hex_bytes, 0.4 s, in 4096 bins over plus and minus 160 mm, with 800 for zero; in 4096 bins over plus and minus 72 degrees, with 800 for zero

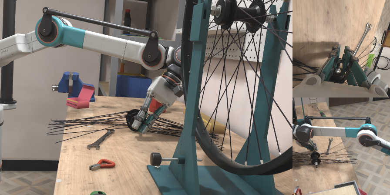R 7 234 938, -47 85 -25, -85 -51 -11, 14. Camera 275, 1 15 99, 100 -10 0

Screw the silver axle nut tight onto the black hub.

7F880E8037E68077F9C1F
